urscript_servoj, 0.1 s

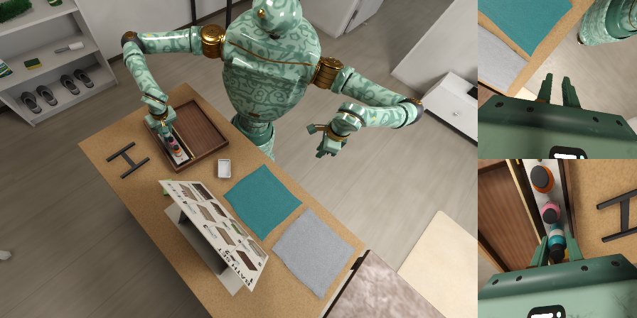R joints 90 72 -83 120 120 -108 29, 426 -341 907, 0 -1 -100, 79 -61 1, 31. L joints 119 65 -87 123 153 -128 15, 399 284 1052, 0 0 -100, -100 1 0, 20. Torso joints 265. Base. Camera 891 41 1745, -47 -4 -88, -28 96 10
servoj([1.5773, 1.2632, -1.4573, 2.0869, 2.0884, -1.8844, 0.5073]) # right
rq_move(183) # right
servoj([2.0726, 1.1386, -1.5203, 2.1545, 2.6667, -2.2257, 0.2649]) # left
rq_move(209) # left
set_torso([0.265])
set_base([0.000, 0.000, 0.0000])

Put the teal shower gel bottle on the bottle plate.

servoj([1.5279, 1.2620, -1.4632, 2.0798, 2.0212, -1.8276, 0.4759]) # right
rq_move(197) # right
set_base([0.000, 0.000, 0.0003])
